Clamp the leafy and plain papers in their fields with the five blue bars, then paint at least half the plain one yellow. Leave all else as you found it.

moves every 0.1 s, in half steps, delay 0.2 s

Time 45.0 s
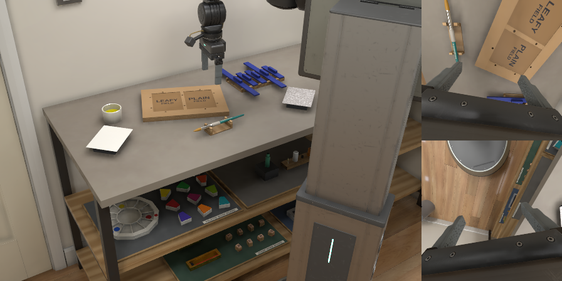C533 R625684579500600500412500547110e669572583 L499684623500600500470500595110e548587646

L454506474500534500500
L456504473500534500500
L456504473500536500500e440494492
L456506473500536500500e436486489
L456506473500534500500e440498486
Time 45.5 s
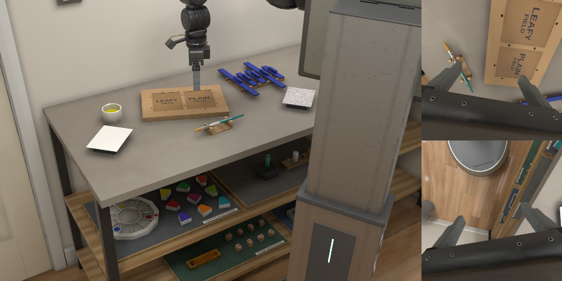C533 R625684579500600500412500547110e669572583 L486685616500600500503500600110e532589645

L454506472500534500500e446510486
L454506472500534500500e450512486
L456506473500534500500e451516484
L458504473500534500500
L456504471501536502500
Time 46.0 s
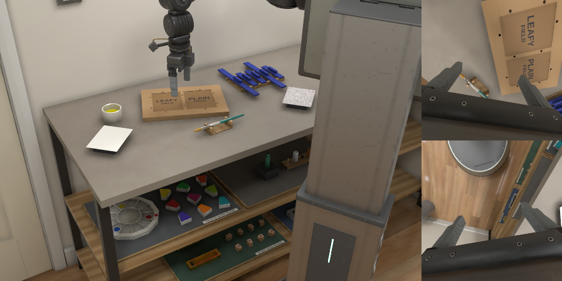C533 R625684579500600500412500547110e669572583 L474687609500600500535500594110e517591641

L455506470501536502500e448498479
L456506471500534500500e442488474
L456506471500534500500e448498474
L456506471500534500500
L457506471500534500500
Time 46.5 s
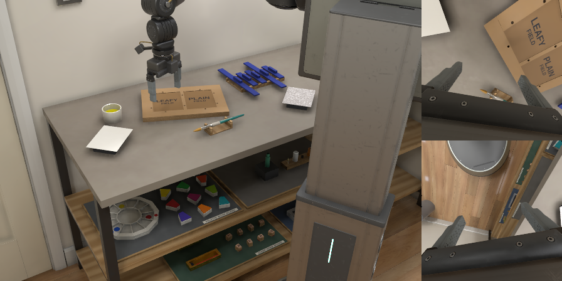C533 R625684579500600500412500547110e669572583 L461689601500600500564500577110e503592634

L457506471500536500500
L456504471500534500500
L456504471500534500500
L457506469501534502500
L457506469501534502500
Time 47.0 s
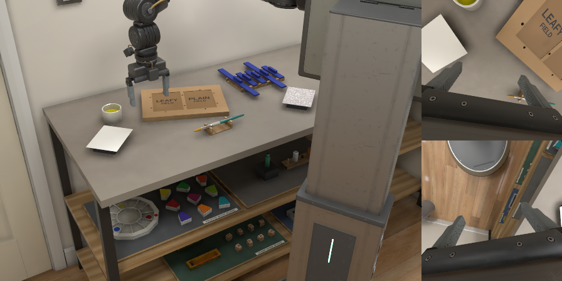C533 R625684579500600500412500547110e669572583 L449690594501600500586500551110e492595627

L457506471500534500500
L457504469500536500500
L457506469500536500500
L459506468500534500500
L459506468500534500500
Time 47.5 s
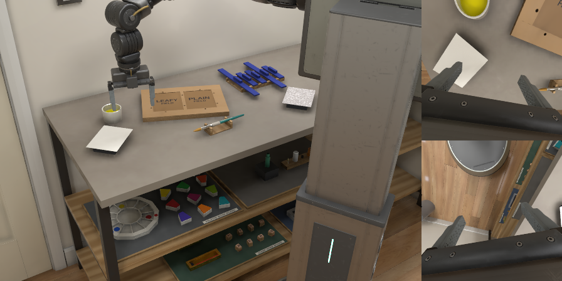C533 R625684579500600500412500547110e669572583 L437692585500600500598500520110e481596617

L457504469501534502500
L457504469501534502500
L462504471500532500500
L467504474500528500500e467480455
L474504480500520500500e476480462
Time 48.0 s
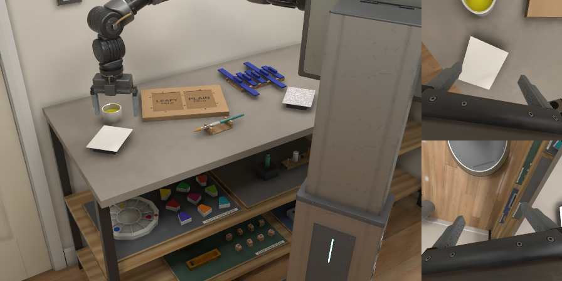C533 R625684579500600500412500547110e669572583 L425694577500600500599500487110e470595605

L484502486500514500500e485488476
L494500494e494492489
Le499496498
hold
hold
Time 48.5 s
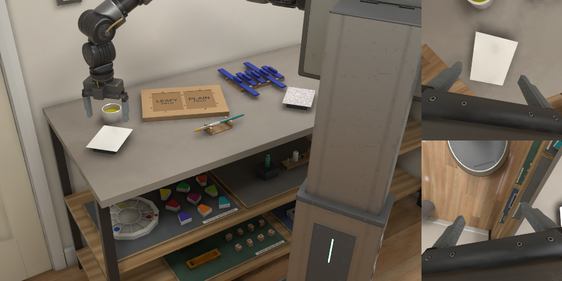C533 R625684579500600500412500547110e669572583 L421695574500600500597500476110e466591599

L499514496
L498530494
L500544494501500502500
L499554492
L500552494
